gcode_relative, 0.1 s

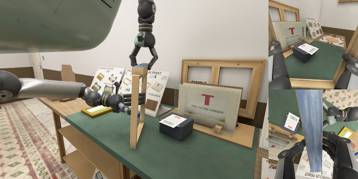R 577 -70 321, 1 7 -100, -2 100 7, 38, tips 0 -26 144, 23 30 146, 0 30 146, -23 30 146. L 524 -64 153, 2 -100 -7, -100 -2 0, 126, tips 0 89 131, 23 -94 137, 0 -93 137, -23 -94 137. Base. Camera -51 -180 368, 94 23 -24, 24 -97 -2

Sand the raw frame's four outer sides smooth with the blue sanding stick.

T1 G91 G1 X-21.8 Y0.8 Z-0.1 A0.0 B0.0 C0.0 S23.4
T2 G91 G1 X0.3 Y0.4 Z-0.2
